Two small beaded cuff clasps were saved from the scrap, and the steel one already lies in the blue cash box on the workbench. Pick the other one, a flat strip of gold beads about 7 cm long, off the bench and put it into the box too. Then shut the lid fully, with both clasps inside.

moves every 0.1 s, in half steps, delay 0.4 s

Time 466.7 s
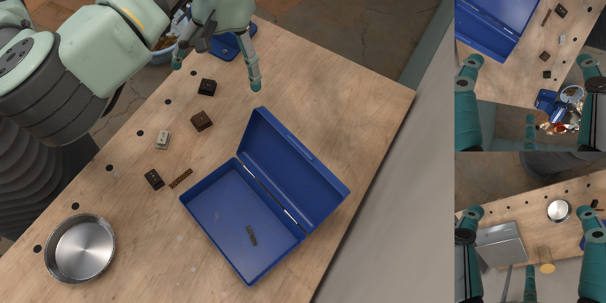C563 R379599280500600500598500519142t500418647i571541647m429541647e313566274 L502619360500600500402500481142t500582647i571459647m429459647e457572309

R497498503 L497496503
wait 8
L496498501t500499500i499501500m501501500
L494504499500502500500t500491500i492505500m508505500
L492510496499506498500t500488500i490506500m510506500
L487522490499514498500t500489500i490505500m510505500
L480534485499520498500t500492500i491505500m510505500
L472550479500528497500t500494500i490506500m510506500
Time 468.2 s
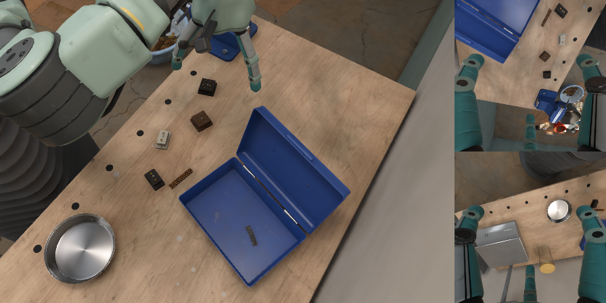C563 R379599280500600500598500519142t500418647i571541647m429541647e313566274 L502619360500600500402500481142t500581647i570460647m430460647e457572309

L467564476500534497500t500495500i491506500m509506500
L463574471500540497500t500495500i491506500m509506500
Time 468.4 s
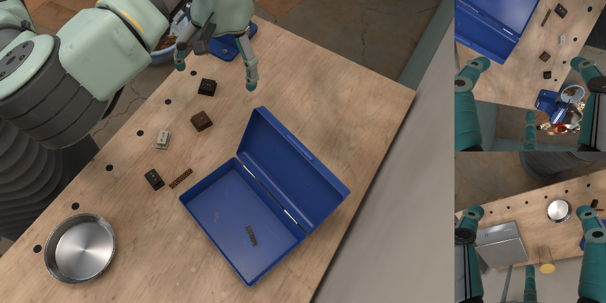C563 R379599280500600500598500519142t500418647i571541647m429541647e313566274 L502620359500600500402500482127t500572647i562464647m438464647e457573308

L462578470499542498500t500493500i490505500m510506500
L462578470499542498500t500492500i490505500m510505500
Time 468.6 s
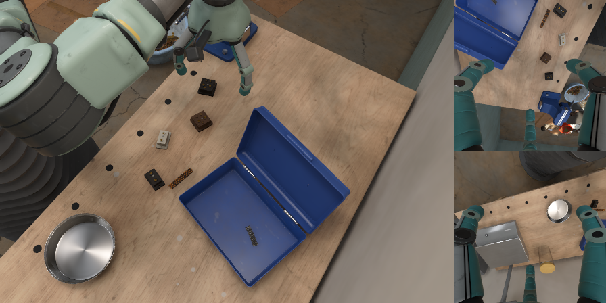C563 R379599280500600500598500519142t500418647i571541647m429541647e313566274 L500623358501600500401500488115t500567647i557467647m444467647e456574307

L462576470497540497500t500491500i490506498m510506497e462540461
L462576470499542496500t500491500i490506493m510506492
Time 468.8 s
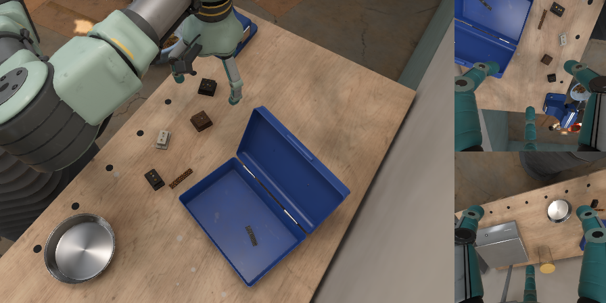C563 R379599280500600500598500519142t500418647i571541647m429541647e313566274 L498629356501600500400501499104t500563647i551471647m449471647e454577304

L460578468499542496500t500492500i490506489m510506489
L460578468500542497500t500491498i490506488m511506489
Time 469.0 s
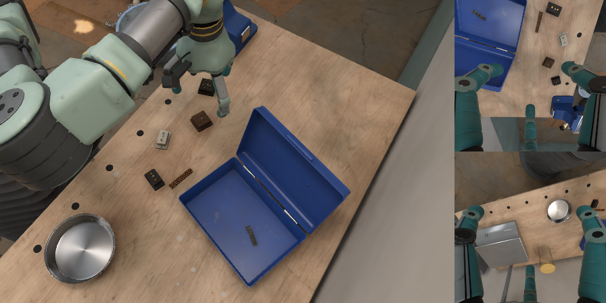C563 R379599280500600500598500519142t500418647i571541647m429541647e313566274 L495636353502600499401502511092t500559647i545474647m456475647e451581300

L462578470499540498500t500488492i490505492m510505493
L462576470499542498500t500488489i497502497m503502497
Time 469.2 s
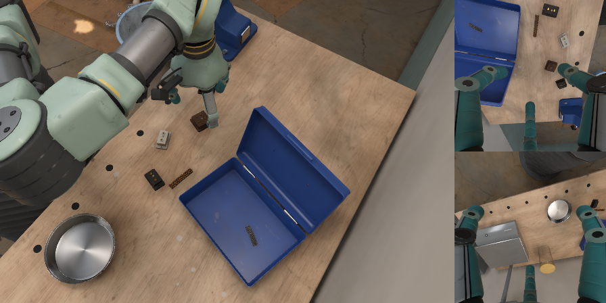C563 R379599280500600500598500519142t500418647i571541647m429541647e313566274 L492643350503600498403503522078t500553647i538478646m462478645e449584297

L462578470497542497500t500488488i497502499m503502499
L462578470499542496500t500490493i497502500
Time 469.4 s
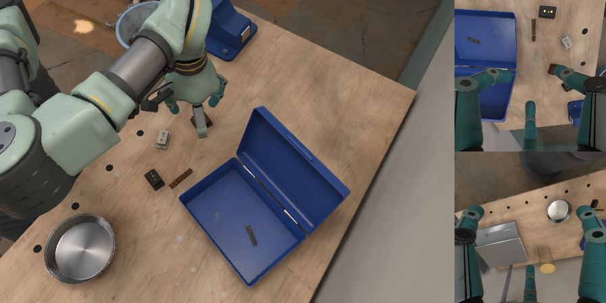C563 R379599280500600500598500519142t500418647i571541647m429541647e314566274 L489649347504600498406504534063t500548647i531482638m469483637e445588294

L463576471499540496500t500493498i499500500m501500500
L467564476500534497500t500500503i493504497m508504497
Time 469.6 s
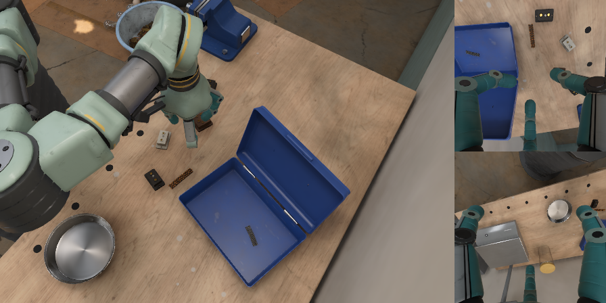C563 R379599280500600500598500519142t500418647i571541647m429541647e314566274 L486656345504600497411504545049t500539642i525485633m475486633e443592292

L472552479499528498500t500506503i499500500m501500500e466540484
L480536485499520498500t500501498
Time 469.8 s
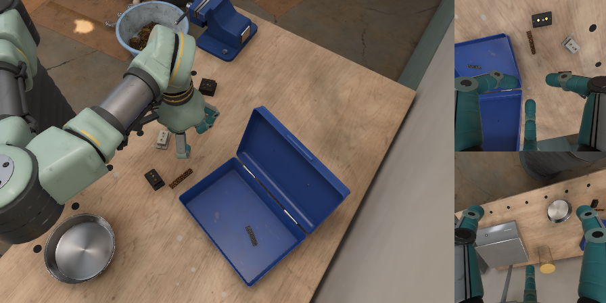C563 R379599280500600500598500519142t500418647i571541647m429541647e314566274 L483663342504600496417505556043t500532634i525486633m476486633e440596289

L487524490499514498500t500494496i500500501m499500500
L492510496t500495498i501500501m499500501
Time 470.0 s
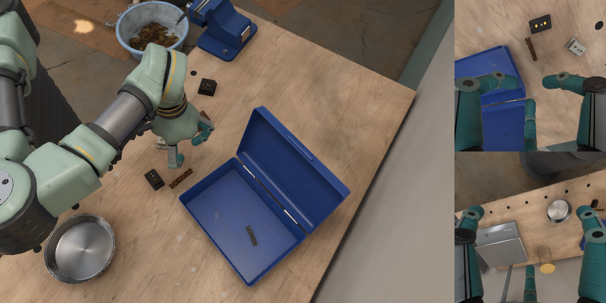C563 R379599280500600500598500519142t500418647i571541647m429541647e314566274 L480669339505600496424506565038t500528634i523486633m477487633e436602287

Li501500500
hold
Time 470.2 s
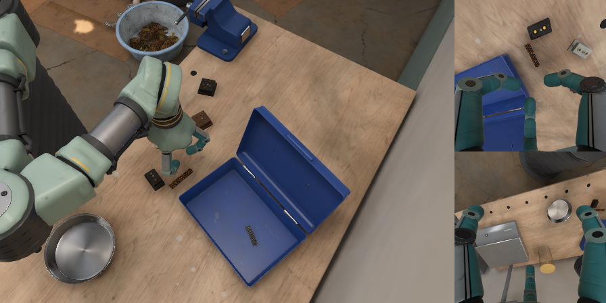C563 R379599280500600500598500519142t500418647i571541647m429541647e314566274 L478674337505600495429507570037t500532636i521488632m480488632e434606286

hold
hold
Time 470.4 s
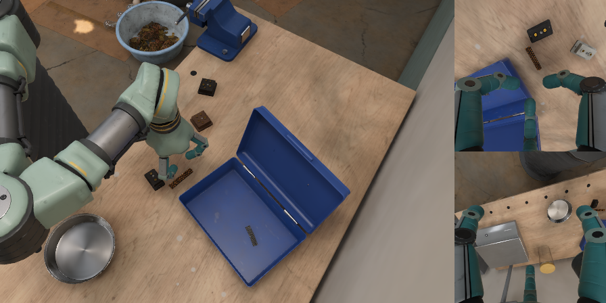C563 R379599280500600500598500519142t500418647i571541647m429541647e314566274 L477676337505600495432507573035t500527633i521487632m479487632e432607285

hold
L495494504
hold
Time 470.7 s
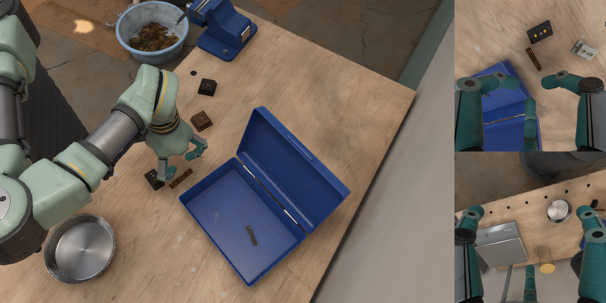C563 R379599280500600500598500519142t500418647i571541647m429541647e314566274 L477676336505600495433507574036t500526633i522487633m478487633e432608285

hold
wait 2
R497500503 L498500501
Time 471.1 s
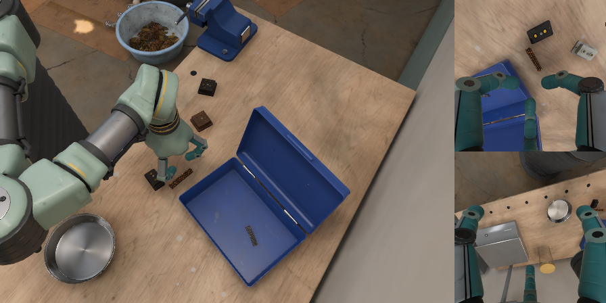C563 R379599280500600500598500519142t500418647i571541647m429541647e314566274 L477676336505600495433507574036t500526633i522487633m478487633e432608285

R497512503e500516497 L498510501e497516500
R497530503e500534497 L497528503e497534500
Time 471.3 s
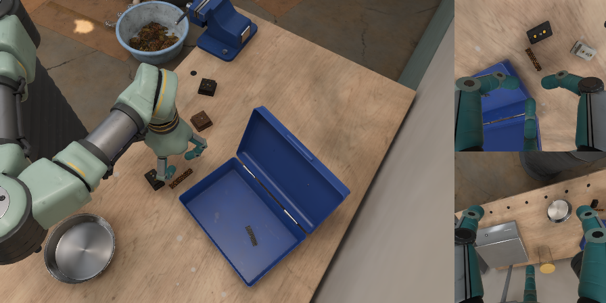C563 R379599280500600500598500519142t500418647i571541647m429541647e314566274 L477676337505600495433507574036t500526633i522487633m478487633e432607285

R497550503e500552497 L497548503e497554500
R497564503e501566494 L497564503e496570498
R497564503e499564496 L498562501e496568498
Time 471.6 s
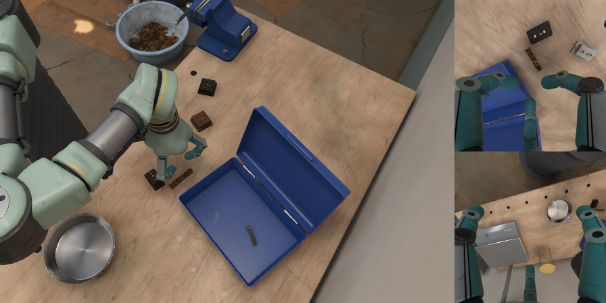C563 R379599280500600500598500519142t500418647i571541647m429541647e314566274 L477676337505600495433507574036t500526633i522487633m478487633e432607285

R497558503e500562497 L498558501e496564498
R497554503e500558500 L498552501e496560498
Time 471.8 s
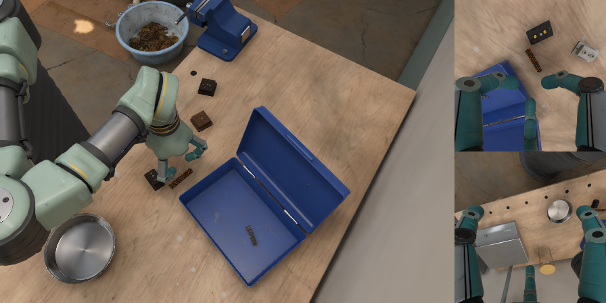C563 R379602280500600500598500519142t500418647i571541647m429541647e314568274 L477679337505600495433507574036t500526633i522487633m478487633e432609285

R497552503e500558500 L497552503e496560498
R497550503e501554502 L497548503e496556498
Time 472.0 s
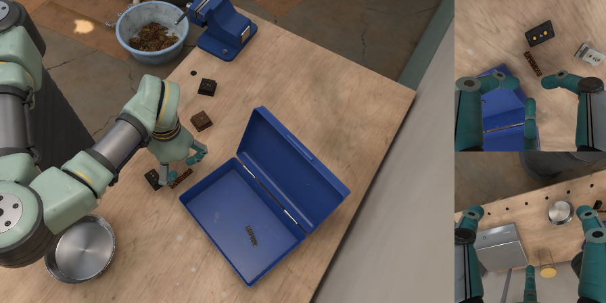C563 R379608280500600500598500519142t500418647i571541647m429541647e314573274 L477685337505600495433507574036t500526633i522487633m478487633e432614285

R497538503e502544506 L497538503e496542498
Le493526498
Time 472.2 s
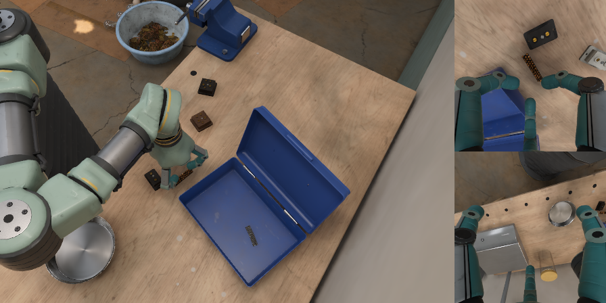C563 R379613280500600500598500519142t500418647i571541647m429541647e314578273 L477690337505600495433507574036t500526633i522487633m478487633e432620285

hold
hold
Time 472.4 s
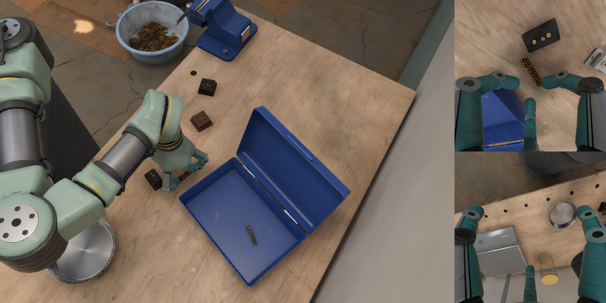C563 R379618280500600500598500519142t500418647i571541647m429541647e314583273 L477694337505600495433507574036t500526633i522487633m478487633e432625285

hold
hold
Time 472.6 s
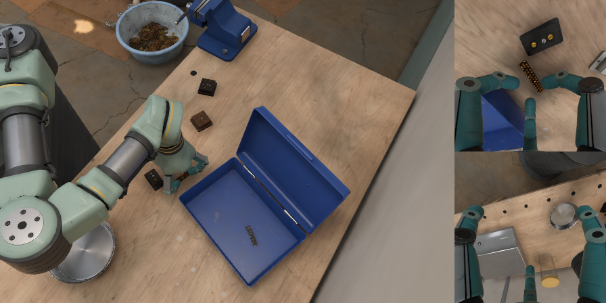C563 R379621280500600500598500519142t500418647i571541647m429541647e314587274 L477698337505600495433507574036t500526633i522487633m478487633e432629285

hold
L498500501
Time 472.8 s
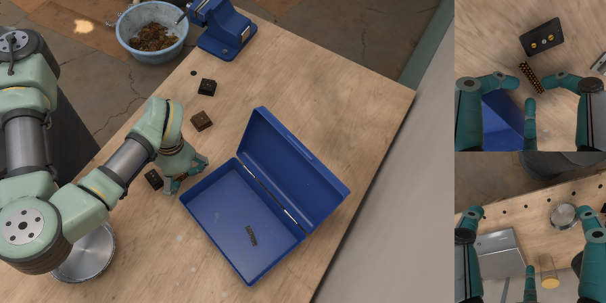C563 R379622280500600500598500519142t500418647i571541647m429541647e314588274 L477698337505600495433507574036t500526633i522487633m478487633e432629285

L500502500
L502506499
L503510500
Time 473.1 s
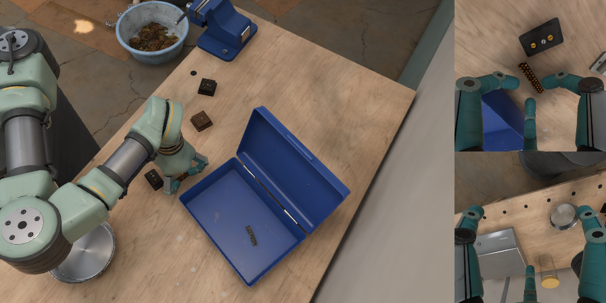C563 R379622280500600500598500519142t500418647i571541647m429541647e314588274 L477698337505600495433507574036t500526633i522487633m478487633e432629285

L504512499498498501500
L504512499
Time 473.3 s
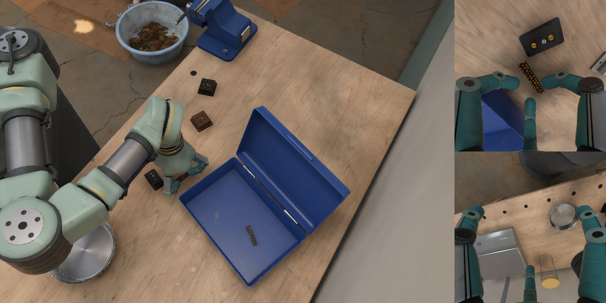C563 R379622280500600500598500519142t500418647i571541647m429541647e314588274 L477698337505600495433507574036t500526633i522487633m478487633e432630285

L502512499
L500512500
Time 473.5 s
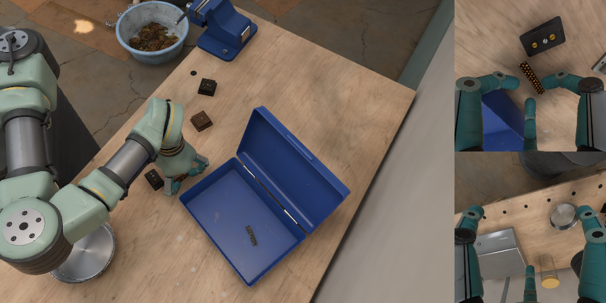C563 R379622280500600500598500519142t500418647i571541647m429541647e314588274 L477699336505600495433507574036t500526633i522487633m478487633e432630285

L498512501
L498512501
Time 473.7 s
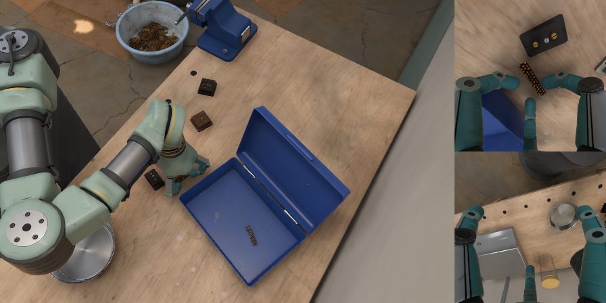C563 R379622280500600500598500519142t500418647i571541647m429541647e314588274 L477700336505600495432507573036t500526633i522487633m478487633e432631285

L497512503
L497512503
